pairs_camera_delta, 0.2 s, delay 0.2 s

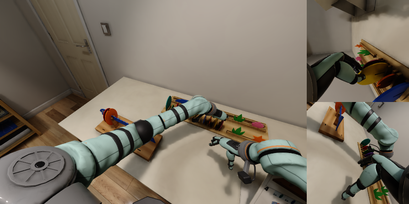R 263 206 467, 6 74 67, -35 -62 70, 81, tips 13 -11 103, 18 88 105, 3 89 106. L 359 80 650, 43 16 89, -84 -30 46, 12, tips 13 -27 104, 18 -51 105, 4 -52 106. Base. Head 30 37. Camera 1394, -6 -74 -67

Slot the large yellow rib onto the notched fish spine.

R: position x=+0 y=+0 z=+0 thumb thumb_x=+0 thumb_y=+0 thumb_z=-1 index index_x=+0 index_y=+1 index_z=+0 middle middle_x=+0 middle_y=-1 middle_z=+0 | L: position x=+0 y=+0 z=+0 grip=-11 thumb thumb_x=+0 thumb_y=-6 thumb_z=+0 index index_x=+0 index_y=+5 index_z=+0 middle middle_x=+0 middle_y=+7 middle_z=-1 | base forward=+0 left=+0 turn_left=+0.0
